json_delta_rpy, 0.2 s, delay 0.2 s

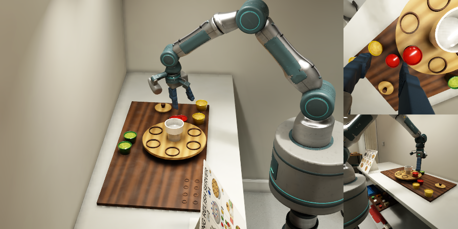R 591 -157 1004, -9 -8 -99, 78 61 -12, 67. Base. Camera 414 1546 2026, 10 -84 -53, -99 -11 0

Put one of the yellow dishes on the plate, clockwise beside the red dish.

{"arm": {"position": {"x": -22.5, "y": -39.8, "z": -8.1}, "rotation": {"roll": 0.0, "pitch": 0.2, "yaw": 7.0}}}
